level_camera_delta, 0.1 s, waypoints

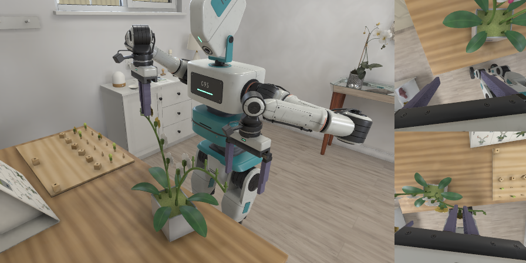R -179 336 863, 0 100 -1, -52 1 85, 16. L 163 495 684, 0 100 0, -63 0 78, 128. Base. Camera 713, 1 43 90, 100 -2 0

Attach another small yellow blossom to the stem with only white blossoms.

R492473498 L499500500 B500500500
